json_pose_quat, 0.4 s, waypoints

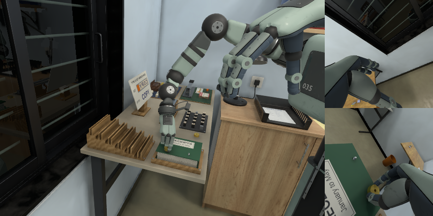R 509 -142 887, 0 0 -100, 12 99 0, 9, tips 13 25 104, 13 55 105, 6 37 57, -9 34 51. L 492 242 1245, 0 0 -100, -100 0 0, 81, tips 13 10 103, 18 -89 104, 3 -89 105, -11 -90 102. Base. Camera 662 471 1315, -17 -90 -40, -98 15 8
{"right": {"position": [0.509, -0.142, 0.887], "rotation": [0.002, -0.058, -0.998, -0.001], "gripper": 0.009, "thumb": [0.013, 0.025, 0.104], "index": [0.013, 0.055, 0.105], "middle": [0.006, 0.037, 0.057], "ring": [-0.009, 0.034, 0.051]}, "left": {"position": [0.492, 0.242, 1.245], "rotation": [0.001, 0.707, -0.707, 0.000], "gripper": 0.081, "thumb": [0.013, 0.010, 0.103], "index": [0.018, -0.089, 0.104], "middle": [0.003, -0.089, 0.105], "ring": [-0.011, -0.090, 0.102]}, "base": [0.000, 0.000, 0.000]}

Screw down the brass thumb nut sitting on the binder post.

{"right": {"position": [0.511, -0.143, 0.888], "rotation": [0.001, -0.496, -0.868, -0.001], "gripper": 0.000, "thumb": [0.014, 0.036, 0.101], "index": [0.015, 0.042, 0.101], "middle": [0.006, 0.037, 0.054], "ring": [-0.009, 0.035, 0.048]}, "left": {"position": [0.492, 0.241, 1.245], "rotation": [0.000, 0.707, -0.707, 0.000]}}
